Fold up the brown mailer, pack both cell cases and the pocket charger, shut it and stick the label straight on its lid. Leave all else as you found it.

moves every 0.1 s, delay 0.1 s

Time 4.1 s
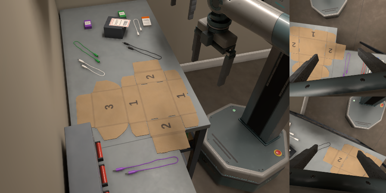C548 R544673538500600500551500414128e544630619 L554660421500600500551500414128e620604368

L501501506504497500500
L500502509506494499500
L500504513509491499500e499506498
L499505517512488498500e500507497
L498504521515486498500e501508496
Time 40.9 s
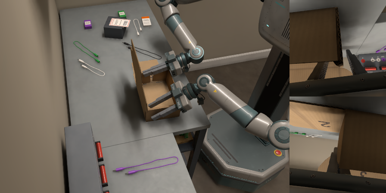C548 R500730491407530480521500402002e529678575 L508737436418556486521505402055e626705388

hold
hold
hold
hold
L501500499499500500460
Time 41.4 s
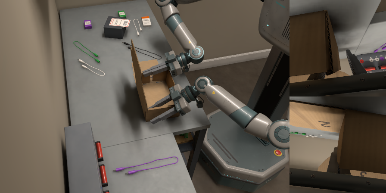C548 R500730491407530480521500402002e529678575 L507739433419556484520501402055e625704388

L501500499499500500460
L500499499500500500460
L501499497500499500484
hold
hold
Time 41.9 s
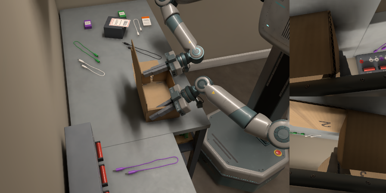C548 R500730490407530479522499402002e529677575 L507739433419556483521500402009e625704388

hold
L501498500
hold
L501497500
hold
L501497500
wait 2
R501502498501500499512
R502496496500500499500
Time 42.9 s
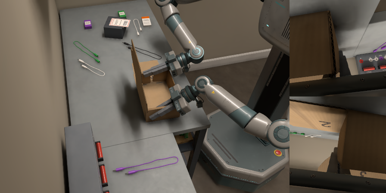C548 R500730490407530479522499402004e529677575 L507739433419556482521500402008e625704388

R501478500495499497500e497486510
R498459511490499493500e499470531
R493457531487498490500e507458561
R489468549486498488500e520455581
R485483562485497488500e535455594 L502498501503500501500
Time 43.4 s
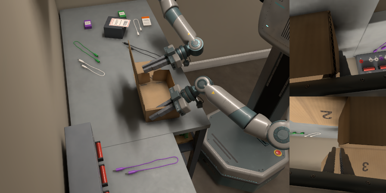C548 R499720495410536474523487404014e530667590 L507738433419556483521500402008e625704387

R484491567485497488500e546455595 L501498499505500502500
R484495569485497488500e555456589 L501499498507500502500
R485496569485498488500 L502499496508500502500
R484497569485498488500 L502499496508500502500
R484500568485497488500 L502499497508500502500
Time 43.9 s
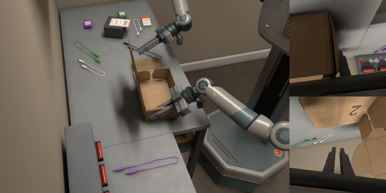C548 R492717519417543464522466409014e546652621 L507738433418556486521506402008e627705386

R486515559487497490500 L502499498508500502500
R490533547490498492500 L502498498508500502500
R496552524494499495500 L501499498
R500560505497499497500 L501499498504500501500
R503547495
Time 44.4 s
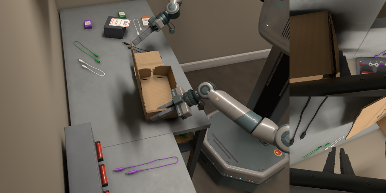C548 R486725542424547454518448417014e563644636 L508738432417555492521517404008e631706384

hold
hold
L502498500
hold
R501499499
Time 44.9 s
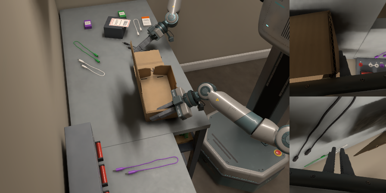C548 R486737541425547453518447417014e558649632 L508738431417555493520519404008e631706384

hold
L501499500
R500499499 L501499500
hold
hold
hold
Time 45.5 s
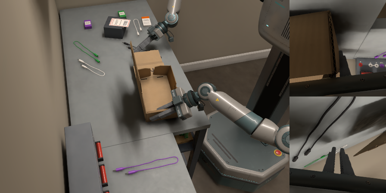C548 R486737540425547453518447417014e558649632 L507738431417555493520518404008e631706384

L501499500
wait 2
R501499500500500500540
R501499500500500500540
R501498500500500500533
hold
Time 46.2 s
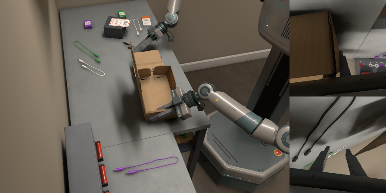C548 R486737540425547453518447417054e558649632 L507738431417555493520518404008e631706384

R503497495 L501499500499500500500
R505496486499501500500 L501499500497500499500
R507490478498501500500 L501499501495500499500
R507482473497501500500 L501499502492500498500
R508475469497500499500e490500491 L500498505490500498500
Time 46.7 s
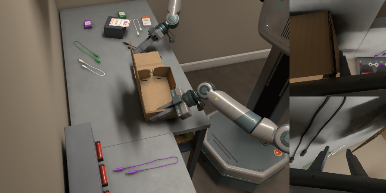C548 R487736537425547454517446418055e557650631 L507739431417556490521514403008e630706385

R510471462497499499500e487499489 L500497508490500498500
R510469458497499499500e484500486 L500497506491500499500
R511467453497499500500e480501482
R512468448497499500500e476506476
R514473442496499500500e471510470 L501498502500501500500
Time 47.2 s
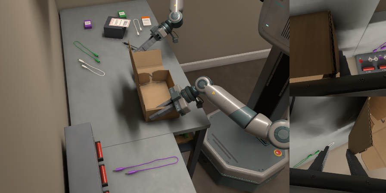C548 R490724521425546451516442420055e552650627 L507738432419556482522500402009e626705388

R515484436494499499500e466518459 L501499503501501500500
R514495433491500499500e464524453
R514506436492500499500e466528449 L501499501
R514515443e470529449
R511516457502500501500
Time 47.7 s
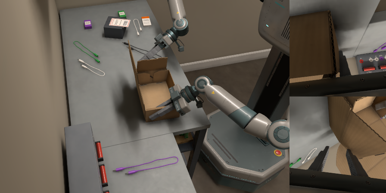C548 R496720496426542447516434426055e540656611 L507739433419556483521500402008e625704388

R508512472509500502500
R505508484516499503500
R503508491521499504500
R503509494523500504500
R503511495524500504500e482498460
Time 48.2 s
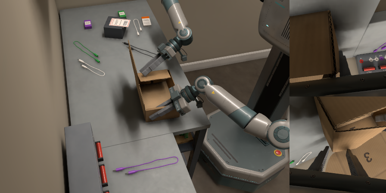C548 R498725486425547454518448417055e531662596 L507738433419556483521500402008e625704388

R502513496525500504500e483499458
R501515497525500505500e484500457
R501518499524500505500e487503458
R501521502523501505500e489505460
R498522507521501504500
